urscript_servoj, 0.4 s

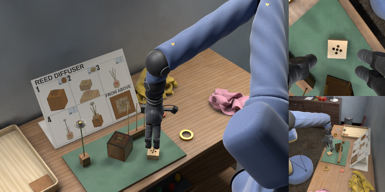R joints -1 117 -8 137 -64 12 41, 442 -522 120, 0 0 -100, -13 99 0, 64, tips 0 -44 177, 15 42 178, -15 42 178. Torso joints 580. Base. Camera 203 582 1263, 19 -75 -64, -97 -24 0
servoj([-0.0238, 2.0490, -0.1399, 2.3871, -1.1093, 0.2043, 0.7107])
rq_move(148)
set_thumb([0.000, -0.044, 0.177])
set_index([0.015, 0.042, 0.178])
set_middle([-0.015, 0.042, 0.178])
set_torso([0.580])
set_base([0.000, 0.000, 0.0000])

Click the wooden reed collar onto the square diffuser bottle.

servoj([-0.0421, 2.0294, -0.1472, 2.3892, -1.1030, 0.1658, 0.7097])
rq_move(147)
set_index([0.015, 0.043, 0.178])
set_middle([-0.015, 0.043, 0.178])
set_base([0.000, 0.000, 0.0001])
